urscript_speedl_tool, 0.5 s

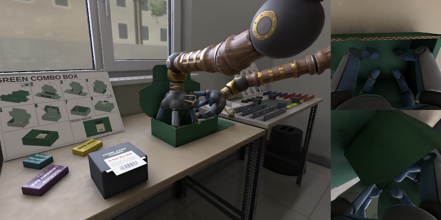R 126 256 835, -83 54 -13, -54 -84 -1, 15, tips 0 0 178, 34 0 132, 0 34 132, -34 0 132. L 44 288 719, 0 100 -2, -15 -2 -99, 67, tips 0 46 177, 41 1 176, 0 -40 176, -42 0 176. Base. Camera 1067, 0 26 97, 100 1 0

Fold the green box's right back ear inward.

speedl(in_tool([0.009, -0.022, -0.051, 0.10, 0.11, 0.02]), a=5) # right
rq_move(236) # right
set_thumb([0.000, -0.002, 0.000]) # right
set_index([0.000, 0.000, 0.000]) # right
set_middle([0.000, 0.000, 0.000]) # right
set_ring([0.000, 0.000, 0.000]) # right
speedl(in_tool([-0.001, 0.000, 0.000, 0.00, 0.00, 0.00]), a=5) # left
rq_move(155) # left
set_thumb([0.000, 0.000, 0.000]) # left
set_index([0.000, 0.000, 0.000]) # left
set_middle([0.000, 0.000, 0.000]) # left
set_ring([0.000, 0.000, 0.000]) # left
set_base([0.000, 0.000, 0.000])
